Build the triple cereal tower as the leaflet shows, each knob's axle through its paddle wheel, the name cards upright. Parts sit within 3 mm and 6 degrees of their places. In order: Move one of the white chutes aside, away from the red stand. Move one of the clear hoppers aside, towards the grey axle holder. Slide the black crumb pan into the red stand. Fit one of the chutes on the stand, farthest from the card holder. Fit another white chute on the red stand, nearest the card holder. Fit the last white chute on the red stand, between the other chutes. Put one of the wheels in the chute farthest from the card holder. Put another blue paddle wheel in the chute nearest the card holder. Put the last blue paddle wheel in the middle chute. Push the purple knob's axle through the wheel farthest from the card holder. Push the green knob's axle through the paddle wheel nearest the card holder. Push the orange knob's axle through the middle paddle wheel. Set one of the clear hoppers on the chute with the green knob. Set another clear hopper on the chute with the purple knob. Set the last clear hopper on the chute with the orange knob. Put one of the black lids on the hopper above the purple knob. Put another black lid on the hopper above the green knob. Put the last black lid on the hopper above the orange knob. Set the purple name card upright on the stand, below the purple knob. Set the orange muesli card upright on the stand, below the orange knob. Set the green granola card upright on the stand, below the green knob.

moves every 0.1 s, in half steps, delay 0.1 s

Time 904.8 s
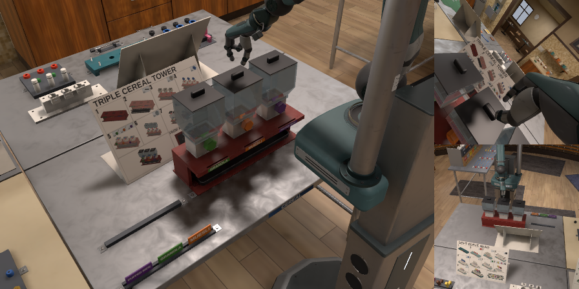C541 R508654522497600505420495560012t515527624i515567626m506543573e594554455

hold
hold
hold
R487506458494498500500t500504500i500496500
R474510424487496499500t500504499i500496499
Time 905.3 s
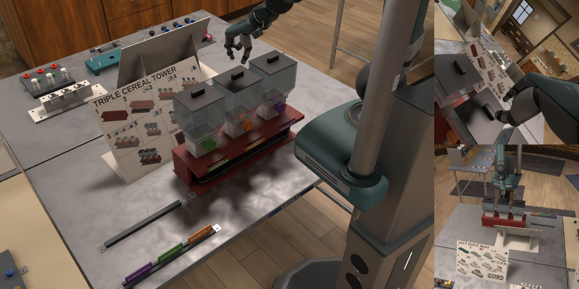C541 R508654522498600505420495560013t515527624i515567626m506543574e595554455

R464514392482492498500t500503500i500496500
R458518375482490496500t500503499i500496499
R454522363479490495500t500501500i500499500
R451524360478490493500t500503499i500496499
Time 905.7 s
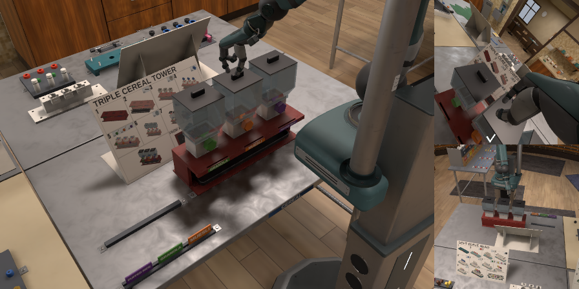C541 R503656505499600494417503556007t515531624i515562625m506544574e595554454

R448530359479490491500t500497501i500501501
R446536360481492490500t500502499i500497499m500500499
R443542363483494489500t500499501i500502501m500500501
R440550366483498487500i500502500m500500501
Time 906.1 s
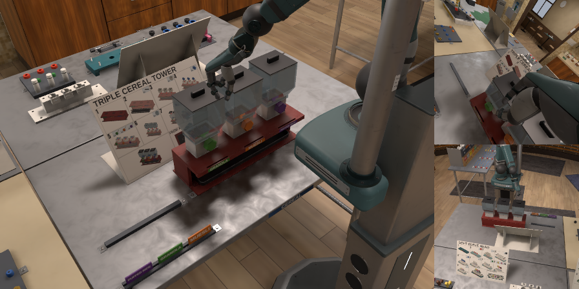C541 R494662482506598480414516549006t515532624i516560625m506544574e588554457

R437558370484500485500
R435564377487502483500
R436570383490506484500
R433572388490510484500
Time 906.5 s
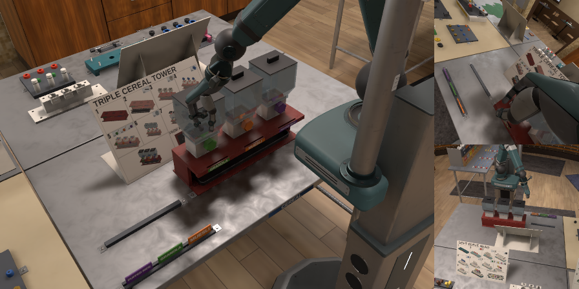C541 R483672461517593469416530545007t515531624i516562625m506544575e569557458

R433574393492512484500m500500499
R433574394494512483500
R435576398496514482500
R434574403498514482500
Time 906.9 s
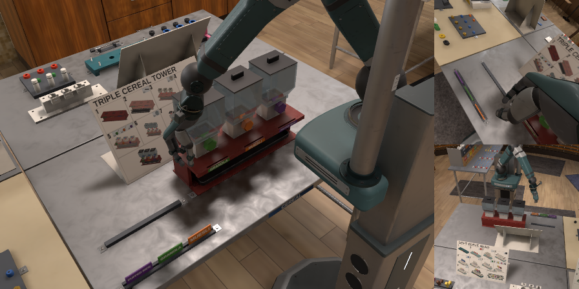C541 R469687442526588461424544548007t515531624i516562625m506544574e547568453

R433576405500516483500
R435578409500516483500
R437578410503518484500
R438578412503518484500
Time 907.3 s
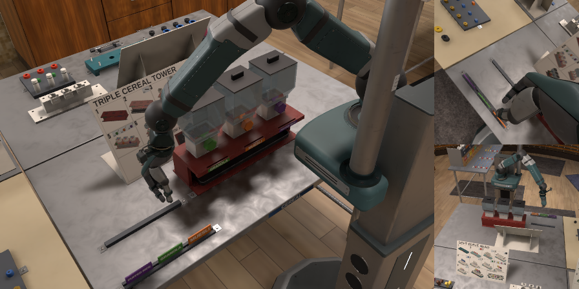C541 R456701425534583455436555554007t515531625i516562625m506544574e528585444

R441582420505518485500
R448586429506516487500
R466582453504512492500
R485570476504506499500
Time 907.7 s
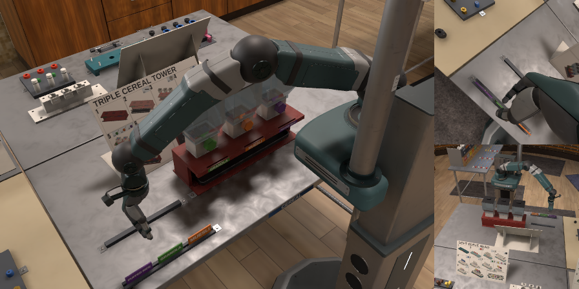C541 R443717409539579452450561561007t515531625i516562625m506544574e516611435

R498542494
R502518499
hold
hold
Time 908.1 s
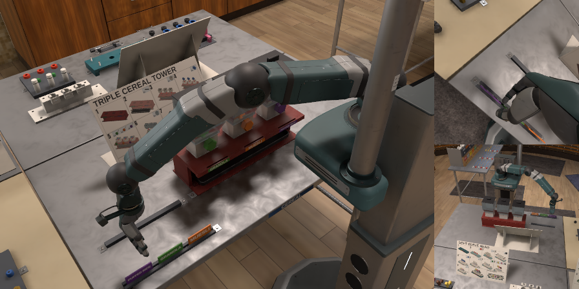C541 R441727406538579452453562563007t515531625i516562625m506544574e513622433

hold
hold
R503530501
R503558501
R504564500
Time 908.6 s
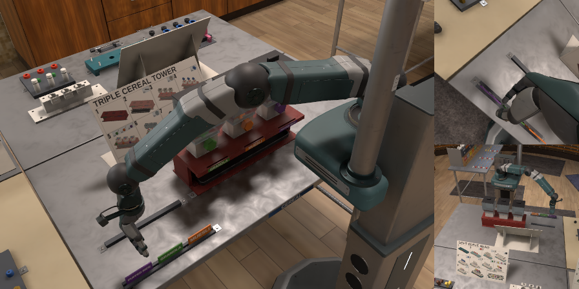C541 R441729406538579452453562563007t515531625i516562625m506544574e513623433

R504550499
R506540498503500501500
R505530496
R506518498
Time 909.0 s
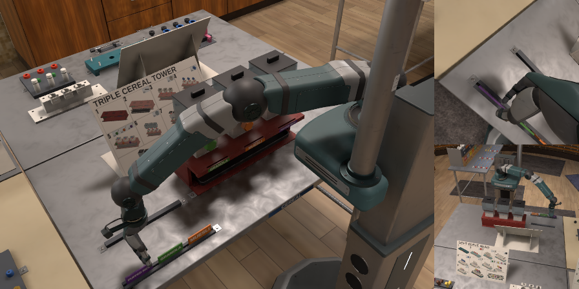C541 R442740406538579452453562563007t515531625i516562625m506544574e512632432

R504508499
hold
hold
R502500499
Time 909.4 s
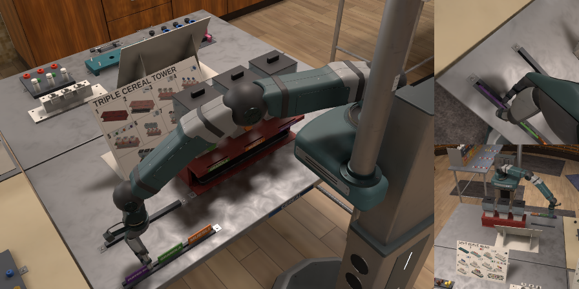C541 R442742406538579452453562563007t515531625i516562625m506544574e512634432

hold
Rt500506500i500496500
hold
Ri500496500
Rt500505500i500496500
Rt500505500i500501500
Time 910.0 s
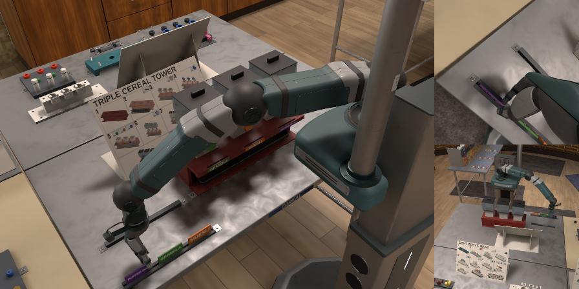C541 R442742406538579452453562563000t515536625i516559625m506544574e512634432

Rt500503499i500498499
Rt501505498i501493498m500500498
Rt501505497i502491497m500500497
R502494499t500506498i501491498m500500497
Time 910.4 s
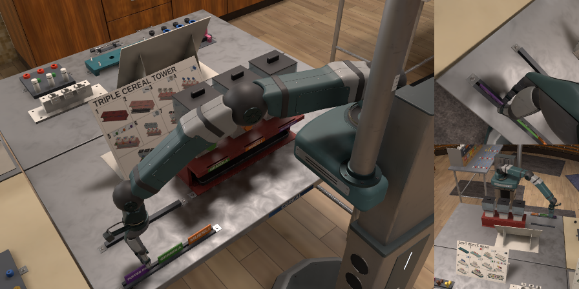C541 R442742406538579452453562563000t515539624i516558625m506544574e512634432

R504480499t500506498m500500497
R504466500m500500497
R503458503m500500497
R501448519503500503500t500506498m500500497
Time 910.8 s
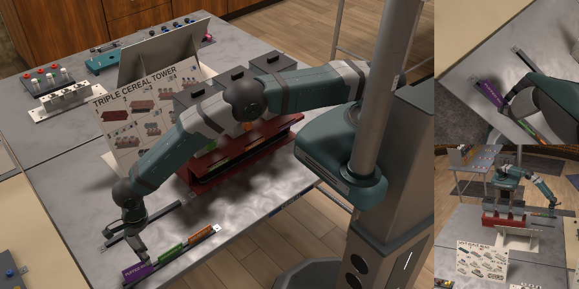C541 R442738406538579452453562563000t515540624i516555625m506544570e512630432

R496438548502500506500
R496434576501502508500m500500497
R498438592501502508500
R497444597502502510500t501506499m500500497
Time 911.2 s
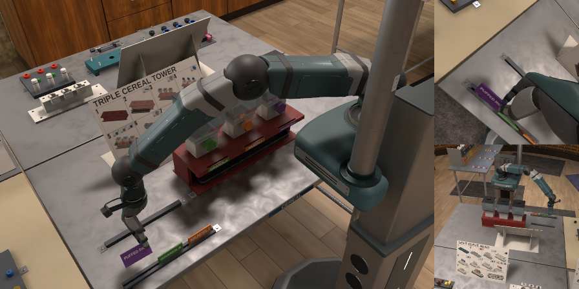C541 R441726415535580451451560563000t515541623i516555625m507544566e513617437

R498448599502502510500
R497448597503502509500
R498448599503502509500i501493497m500501499
R497450597503502509500
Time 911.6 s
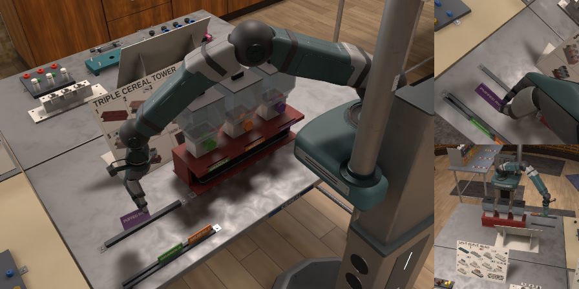C541 R440715435529582450448557563000t515541624i516556625m507544564e516603449

R497450597505504509500
R497450597505504509500
R495450598506502511500
R497452595506502511500
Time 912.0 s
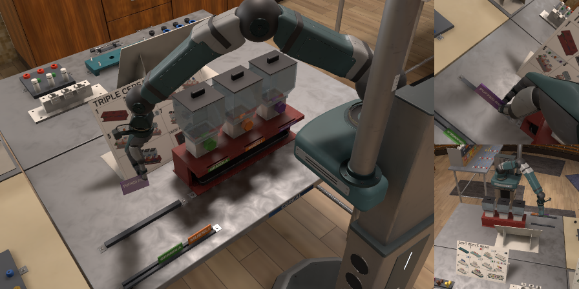C541 R438704457522584450445553565000t515541624i516555625m507545563e521595459

R497450597508502510500
R497450595508502510500
R497450595507502508500
R495450596509502507500
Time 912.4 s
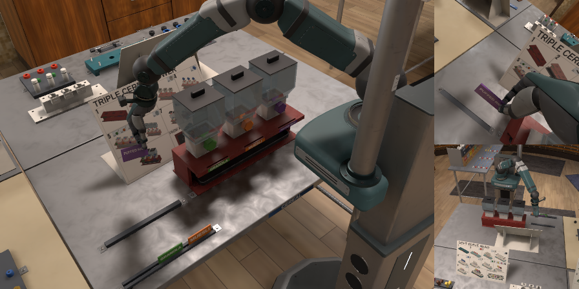C541 R437694478515587453443546568000t515541624i516555625m507545563e525589468

R495450596509502507500
R495450596510502509500
R497450595510502509500
R496450593512502508500
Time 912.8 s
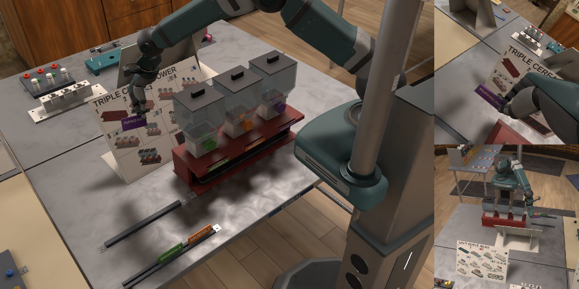C541 R435684499509590457441539570000t515541624i516555625m507545563e529587476

R494450594511502507500
R496454587511500507500
R497462573510500505500
R498474548508500504500
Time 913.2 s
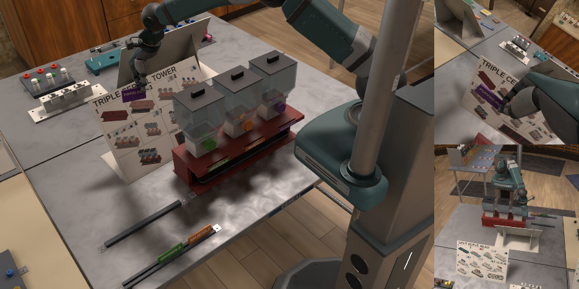C541 R434674520504593463439532573000t515541624i516555625m507545563e532587483

R498488518
hold
hold
hold
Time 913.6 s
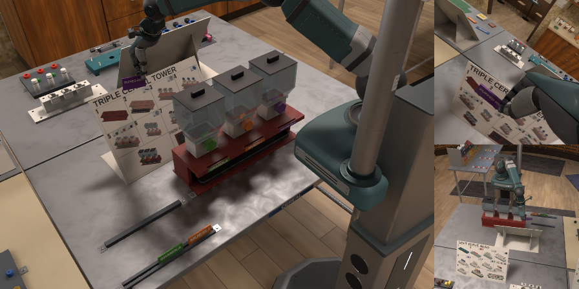C541 R434670528502594465438529573000t515541624i516555625m507545563e532588486

Rt502505498
hold
B494500501
B483500504
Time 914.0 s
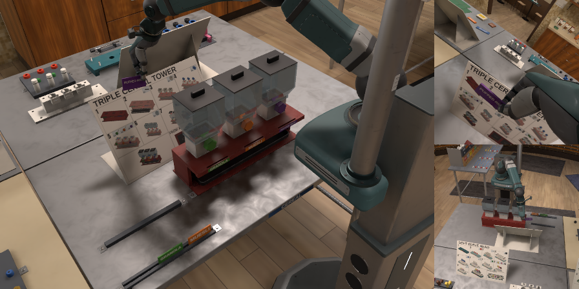C541 R434670528502594465438529573000t516540624i516555625m507545563e532588486

B470500507
B459500510
B449499512
B441499514
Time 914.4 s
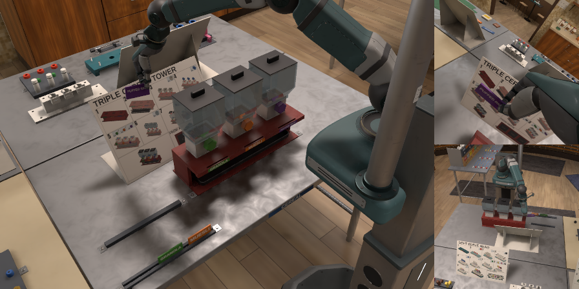C541 R439670513503594466437529572000t516540624i516555625m507545563e537588475

B433499514
B430499516
B431499516
B433499515
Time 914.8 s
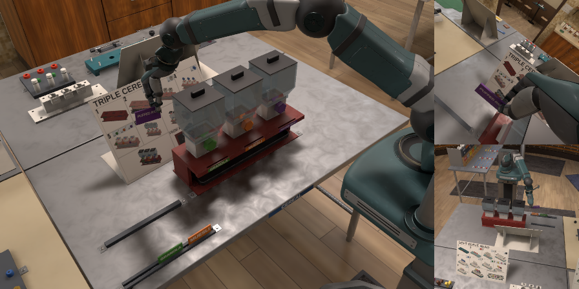C541 R452670483505594466434528570000t516540624i516555625m507545563e549590452

B437499516
B442499515
B451500511
B460500508
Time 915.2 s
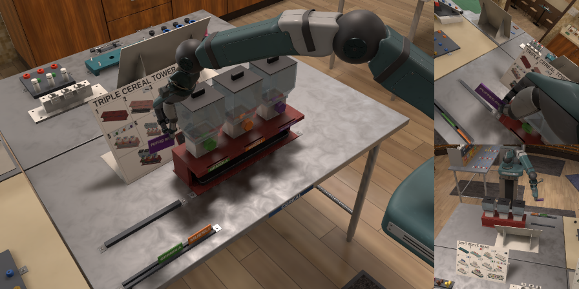C541 R463670454506594467431528567000t516540624i516555625m507545563e562592428

B472500507
B485500506
hold
hold
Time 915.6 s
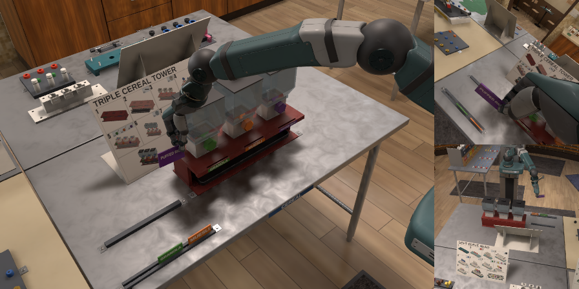C541 R469670443507594467430528566000t516540624i516555625m507545563e569592417

hold
hold
hold
hold
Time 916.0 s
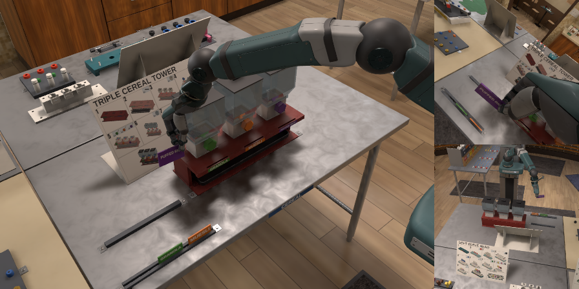C541 R469670444507594467430528566000t516540624i516555625m507545563e569592417

hold
hold
hold
hold
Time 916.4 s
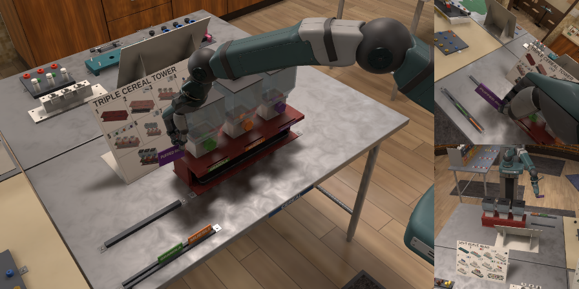C541 R469670444507594467430528566000t516540624i516555625m507545563e569592417

R529510521503500503500
R557520545506500504500
R586526566509500507500
R599530577511502507500
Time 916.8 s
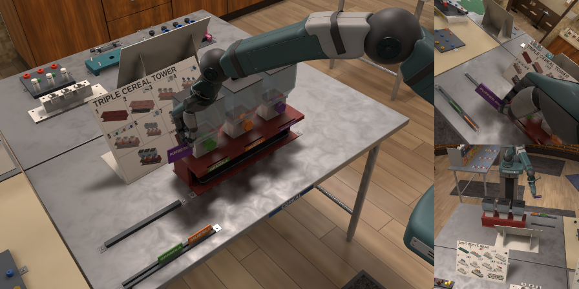C541 R476672450505595469430525566000t516540624i516555625m507545563e573588418

R604532581514502508500
R603532582513504506500
R603532583515504505500
R604532585515504505500
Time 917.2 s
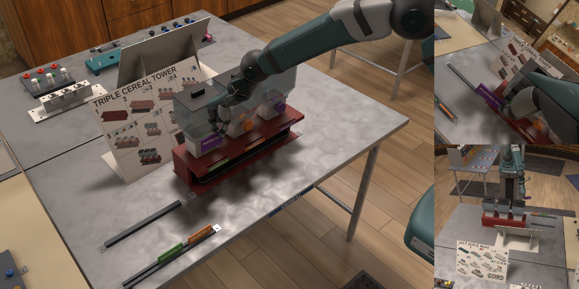C541 R496679466499598478430515570000t516540624i516555625m507545563e584578423

R604532585516506503500
R604532585516506503500
R604532585516508503500
R604532585517508500500
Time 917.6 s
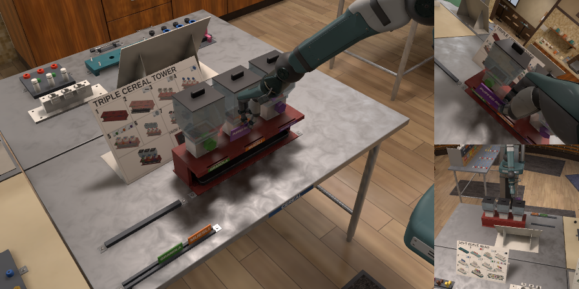C541 R517685484495599490433504574000t516540624i516555625m507545563e592575428

R600532587517508500500
R599534589517510500500
R596536593516510498500
R595538595518510496500
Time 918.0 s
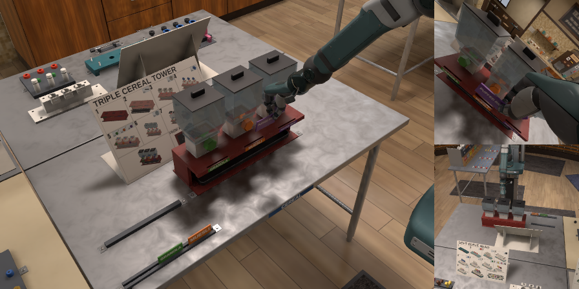C541 R537691501494600501438495578000t516540624i516555625m507545563e598575435

R590538599518508496500
R583538597518508496500
R563546585514508497500
R543556570509506497500
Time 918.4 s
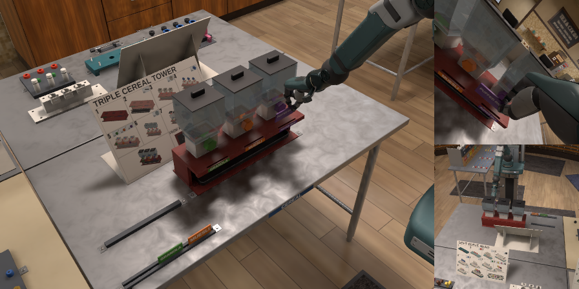C541 R554698521498599513442488581000t516540624i516555625m507545563e603580446

R519560546
R503554525
R497534510
hold
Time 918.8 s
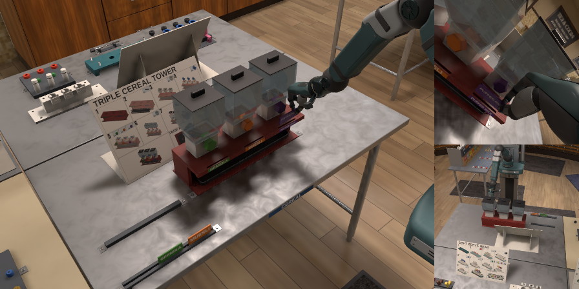C541 R557710529499599515443487581000t516540624i516555625m507545563e602590454

hold
R502502499
hold
hold
R501502502
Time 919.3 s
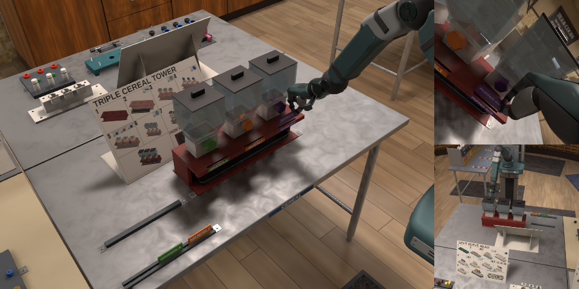C541 R557710529499599516443486581000t516540624i516555625m507545563e602591455

R500502504
R499504509
R499504509502500499500
hold
hold
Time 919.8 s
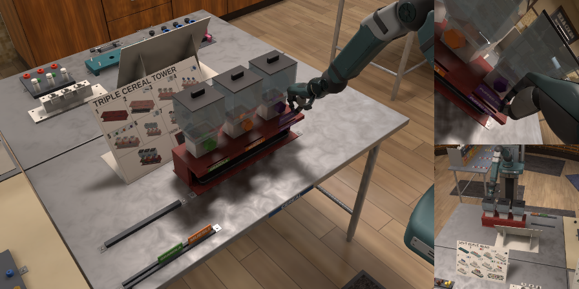C541 R557710530499599516443486581000t516540624i516555625m507545563e602592456

R500500500500500500500
hold
R500504500
R500506500499498498500
R499508503500496496500
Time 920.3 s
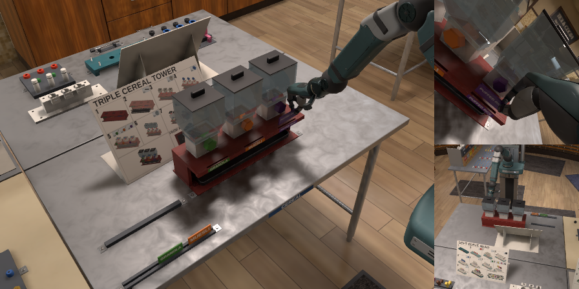C541 R557710531499599516443486581000t516540624i516555625m507545563e602592456

R500512504
R501516504
R503516501
R502512499
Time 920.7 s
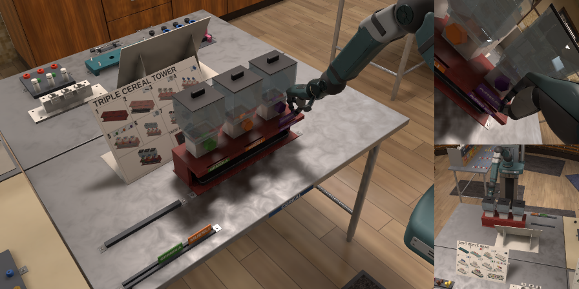C541 R557713531501599517442487580000t516540624i516555625m507545563e601593457

R499508498
R499506498
R499506496
R499506496
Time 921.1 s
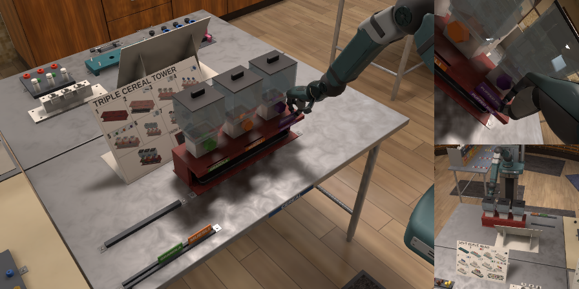C541 R557714531501599517442487580000t516540624i516555625m507545563e601594457

R499508496
R497512499498500501500
R497514503497500499500
R498512507497500499500
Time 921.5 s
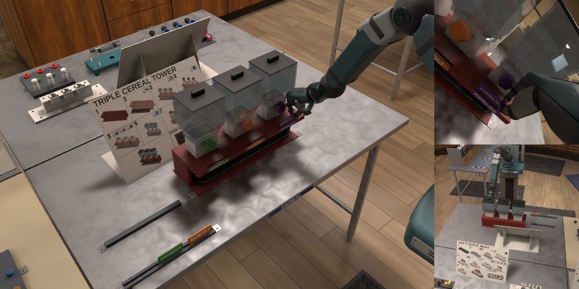C541 R556715531501599516442487580000t515540624i516555625m507545563e601595457

R498512507496502500500
R498510507
R500506504497500499500
hold
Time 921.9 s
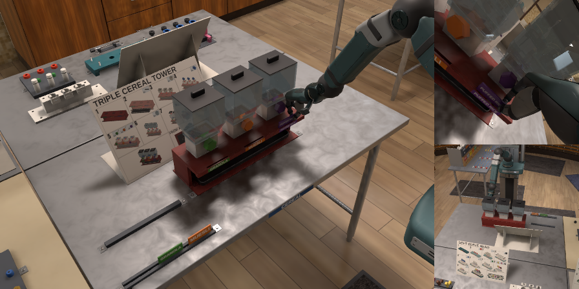C541 R556717532501599514442489581000t516540624i516555625m507545563e600597459

hold
Rt501505499i501495499
Rt500502499i500498499
Rt500499500i500501500
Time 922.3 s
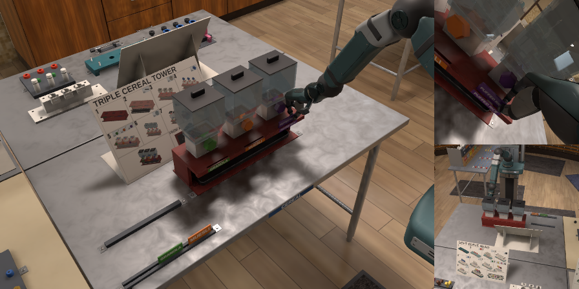C541 R556717532502599514442490581000t516540624i516555625m507545563e600597459

Rt500497500i500503500
Rt500496500i499504500
R499502503
hold
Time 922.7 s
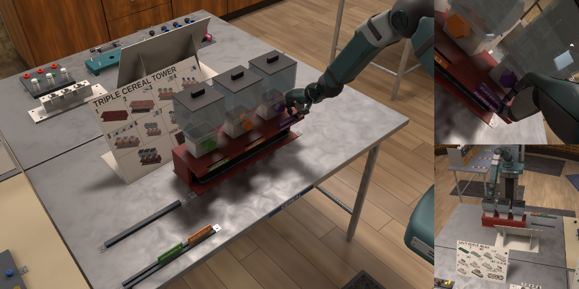C541 R556717532502599514442490581000t515537624i516557625m507545563e600597459

hold
Rt500498500i500501500m500500502
R504490500m500499503
R508478499m500499505
